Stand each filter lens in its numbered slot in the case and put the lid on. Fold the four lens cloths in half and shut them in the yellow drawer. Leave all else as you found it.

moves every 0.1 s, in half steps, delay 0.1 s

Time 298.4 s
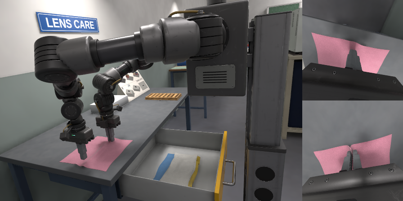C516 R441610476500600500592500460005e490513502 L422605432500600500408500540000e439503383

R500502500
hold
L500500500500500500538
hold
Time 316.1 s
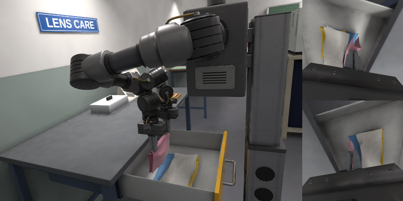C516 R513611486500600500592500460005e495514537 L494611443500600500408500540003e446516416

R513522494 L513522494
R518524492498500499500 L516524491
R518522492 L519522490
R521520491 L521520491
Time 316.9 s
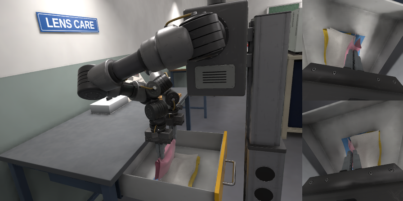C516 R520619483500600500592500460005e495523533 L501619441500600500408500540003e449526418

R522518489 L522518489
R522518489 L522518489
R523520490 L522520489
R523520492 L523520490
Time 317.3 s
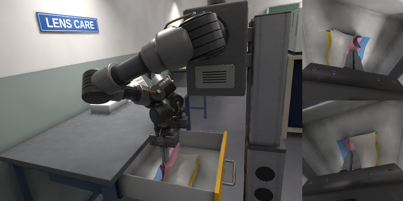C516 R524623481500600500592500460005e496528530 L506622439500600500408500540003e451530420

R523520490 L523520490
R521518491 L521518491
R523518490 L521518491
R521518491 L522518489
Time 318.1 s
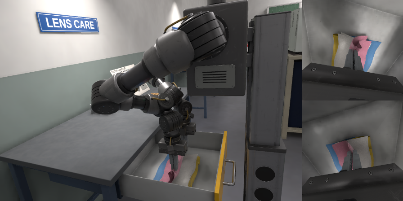C516 R533630477500600500592500460005e499538524 L514630435500600500408500540003e457540422

R522518489 L522520489
R521518491 L522520489
R522518489 L521518491
R521518491 L521516491
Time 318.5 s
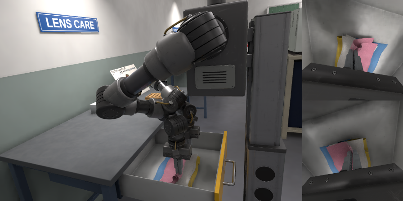C516 R537634475500600500592500460005e500542521 L518634433500600500408500540003e460546422

R518516492 L518516492
R515512495 L516512493
R510508496e513520501 L510510496
R505504498e511516504
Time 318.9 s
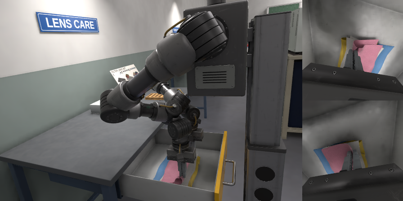C516 R540637474500600500592500460005e502546518 L522637432500600500408500540003e463550423

hold
hold
hold
R500500500500500500534 L500500500500500500536
L503500499
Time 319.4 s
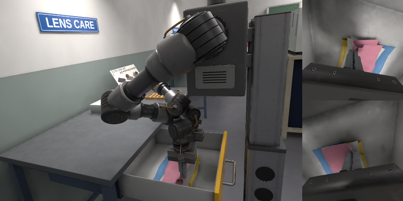C516 R541637474500600500592500460005e504548519 L522637431500600500408500540003e464550422

R502500501
hold
hold
hold
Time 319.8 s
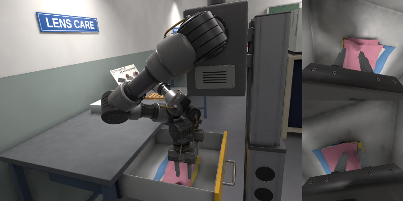C516 R541637474500600500592500460038e504549519 L523638431500600500408500540039e464551423

R501500498
R503500499 L503500499
R505500498499500497500 L505500498501500498500
R508498497 L508498497499500497500
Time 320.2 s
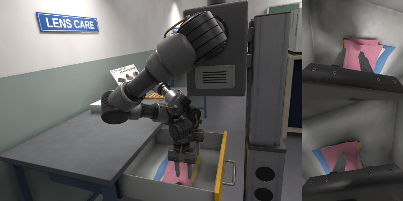C516 R541637473500600500592500460039e504549519 L523638431500600500408500540039e464551423

R509498495498500495500 L508496497498500495500
R511496494498500495500 L510496496498500495500
R512496496499500493500 L513496494497500492500
R514494493497500492500 L515494495497500492500e496494499
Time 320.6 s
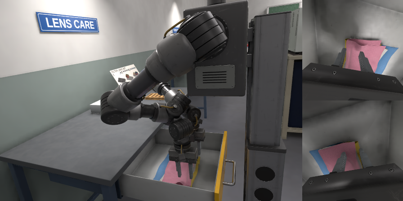C516 R543637473504600498591496460039e504549520 L525637430503600499408504540039e463551422

R514492493495500491500 L513492494497500490500
R513486494494500489500 L513486494496500490500
R510480497494500487500 L510478496494500487500
R504468500494500487500 L505468498494500487500
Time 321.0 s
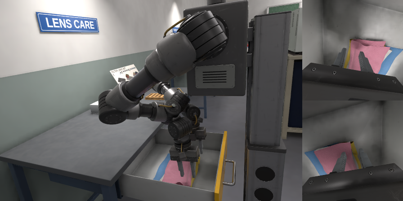C516 R546635471510599495591489460039e504549522 L527635429510599496409511540039e462550420

R500458500496500490500 L497458501496500490500
R490446504 L490446504
R479438509 L479438509
R466434514 L468434515
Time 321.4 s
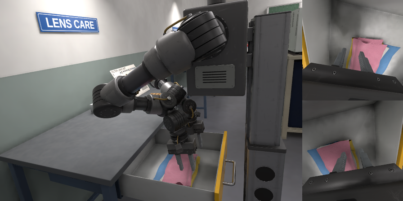C516 R545626472516598493590483461039e502543526 L526626429516599493410517539039e458544420

R458434518 L458436518
R458446520e479432526 L456446519
R463460517e486444524 L463460517
R477478508 L478478511
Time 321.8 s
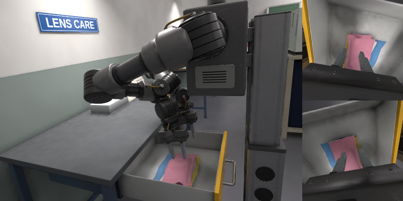C516 R537614475516599493590483461039e497530529 L518614433516599493410517539039e452530422

R490490503
L500498500
hold
hold
B497500500
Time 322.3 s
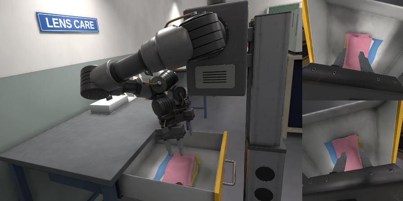C516 R535612476516598493590483461039e496525531 L517612434516599493410517539039e451526421

B489500500
B477500500
B464500500
B452500500
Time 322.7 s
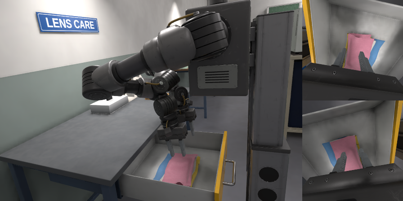C516 R538613475516598493590482461039e500525530 L520613432516598493410518539039e455526419

L505498498 B443500500
B438500499
B434500499
B433500500
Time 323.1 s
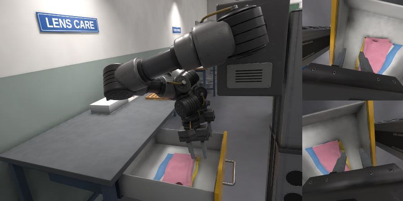C516 R560612466516598493590483460039e521525521 L542612424516599493410517539039e475526411

B434500500
B438500500
B445500500
B453500500
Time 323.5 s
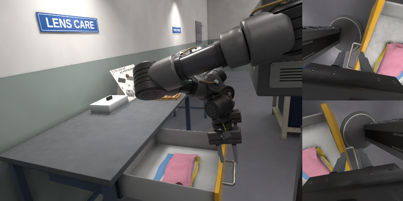C516 R586612456516599493590483460039e546525511 L567612413515599493410517539039e501526401

B465500500
B477500500
hold
hold
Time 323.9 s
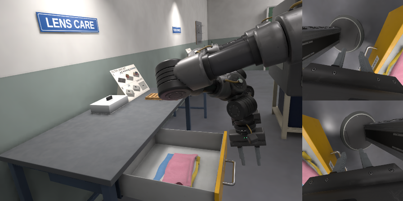C516 R600612450515599493590483460039e560525505 L582612407515599493410517539039e515526395

hold
hold
hold
hold
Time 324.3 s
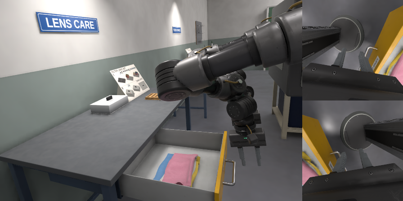C516 R600612450516598493590482460039e561525505 L581612408516599493410517539039e516526395

hold
hold
R493504501501500503461
R487510499503500508500
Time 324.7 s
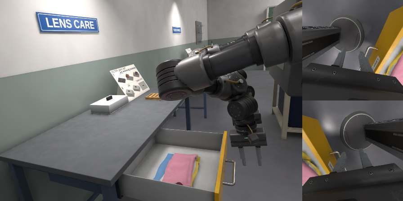C516 R600612450516598493590483460039e561525505 L582612407516599493410517539039e516526395

R479516498506500513500
R472518500508500518500
R470520501510500519500
R470520501510500519500
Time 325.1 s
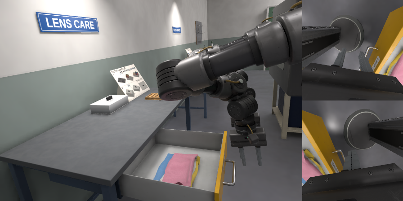C516 R596615450508600496591491460000e560526501 L582612407516599493410517539039e516526395

R470520501508500518500
R470520501507498520500
R471522501507498520500
R470522499508500518500
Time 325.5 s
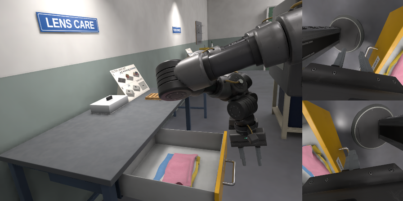C516 R590619450496600502592505460000e559528493 L582612407516599493410517539039e516526395

R468522500510500519500
R467522502510500519500
R469522503508500518500
R473520502507500516500
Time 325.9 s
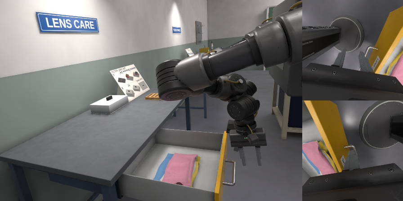C516 R584624450483598508590519461000e559531485 L582612407516599493410517539039e516526395

R478516502506500513500
R483510500503500510500
R489506500
hold
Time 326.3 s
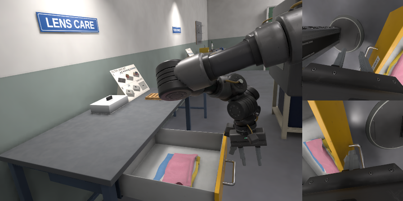C516 R579627450474596511588528462000e560533481 L582612407516599493410517539039e516526395

hold
hold
R497500501502500501500
R495500502
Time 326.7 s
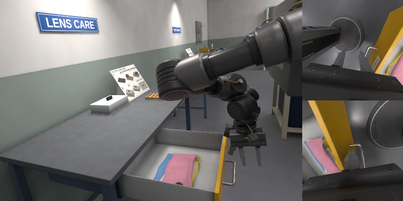C516 R579627450473596511588529462000e560533481 L582612407516599493410517539039e516526395

R490500504501500503500
R486500507501500503500
R484500509501500503500
R484500507501500503500
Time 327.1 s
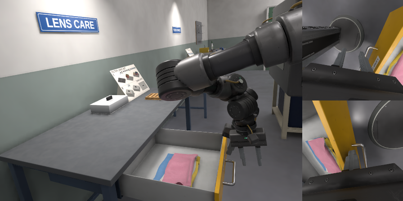C516 R577627451472595512587531462000e560533482 L582612407516599493410517539039e516526395

R482500508500500504500
R477500510502500505500
R470500511502500505500e495486507
R464500516502500505500
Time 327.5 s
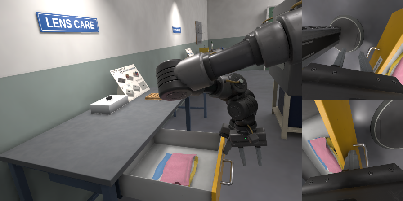C516 R573627453470594513587533463000e560532484 L582612407516599493410517539039e516526395

R456500519503500508500
R451500521504500510500
R445500523504500510500
R443500524504502510500
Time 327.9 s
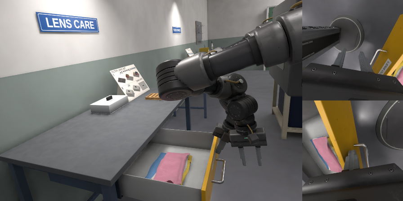C516 R565628456465592515585538464000e559530486 L582612407516599493410517539039e516526395

R440500525504502510500
R440500525504500510500
R440498525504500510500
R442498526506500511500e506506533
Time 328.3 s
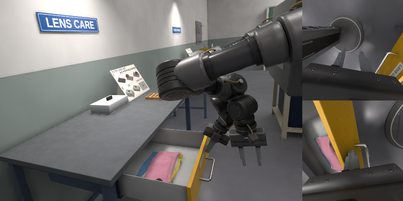C516 R554628461460590518582544464000e559528491 L582612407516599493410517539039e516526395

R442498526506500513500
R442500526504500512500e509508536
R442500526504500510500e511512537
R442500526504500510500e515516538
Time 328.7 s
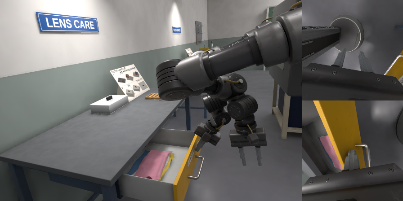C516 R542628466453586520579551466000e560528498 L582612407516599493410517539039e516526395

R442500526504500510500e514514534
R440500525504502510500e511510526
R443500524504502510500e508508523
R443500524504500510500e509506521
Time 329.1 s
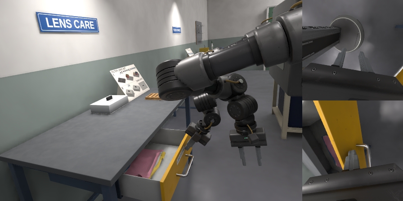C516 R531628471448582523575557468000e563531504 L582612407516599493410517539039e516526395

R443500524504500510500e505500515
R442500526504500510500e501496507
R443500524504500510500e501498509
R443500524503500510500e506504511
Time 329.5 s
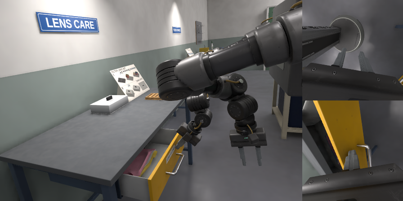C516 R520628476442578525571563469000e564531507 L582612407516599493410517539039e516526395

R445502523503500510500
R451500521503500508500
R458500520504500506500e502504501
R464500516504500506500e506512507
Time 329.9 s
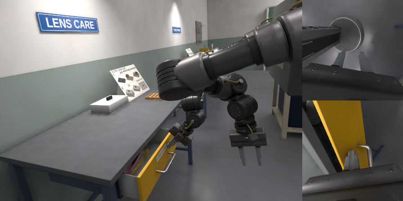C516 R510628480438574527568568471000e564531508 L582612407516599493410517539039e516526395

R471500514502500505500
R477500510502500505500
R481500510
R486500507501502503500
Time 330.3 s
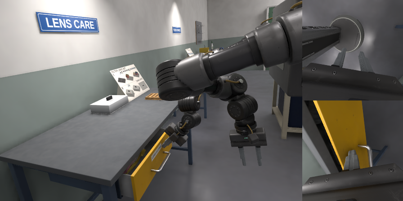C516 R504628483436571528566570472000e565532509 L582612407516599493410517539039e516526395

R491500505
hold
hold
hold
R497500501
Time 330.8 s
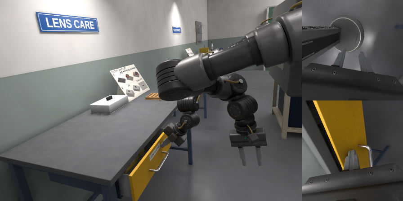C516 R503628483435571529565571472000e565533509 L582612407516599493410517539039e516526395

R492500503
R489500506
R487500506
R487500506e504504506
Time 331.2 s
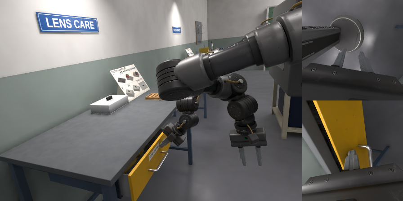C516 R501628484435571529565571472000e564532508 L582612407516599493410517539039e516526395

R489500506e507510509
R489500506e506508507
R486500507e502504501
R486500507
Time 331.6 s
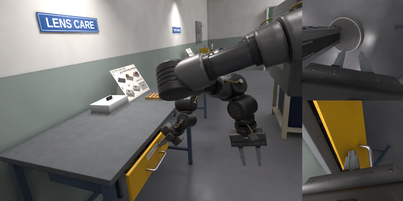C516 R499628485435571528565570472000e565534509 L582612407516599493410517539039e516526395

R487500506
R489500506
R489500506
R489500506
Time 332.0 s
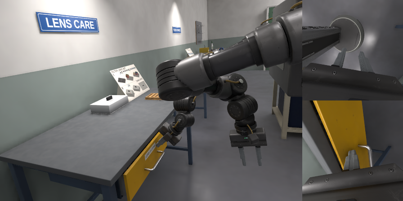C516 R497628486436571529565571472000e565534509 L582612407516599493410517539039e516526395

R487500506
R486500507
R487500506
R489500506
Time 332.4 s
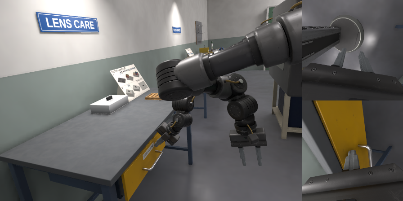C516 R494628487436571529565571472000e565534508 L582612407516599493410517539039e516526395

R489500506
R489500506
R488500504
R488500502
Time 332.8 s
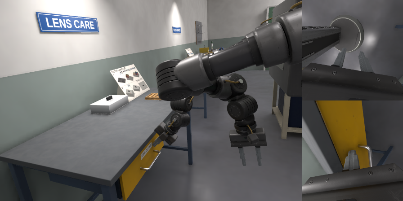C516 R492628488435571529565571472000e565534508 L582612407516599493410517539039e515526395

R490500503
R490500504
R489500506
R486500507
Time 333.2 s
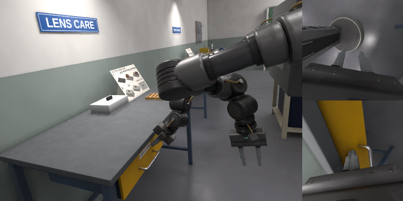C516 R490628489436571529565570472000e565534507 L582612407516599493410517539039e515526395

R481500510
R497502501
hold
hold
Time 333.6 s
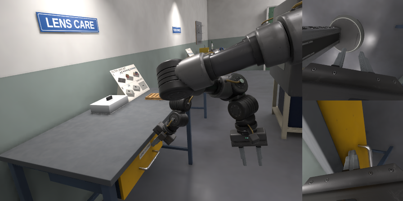C516 R491628489436571529565570472000e565534507 L582612407516599493410517539039e516526395

hold
hold
hold
R521492491
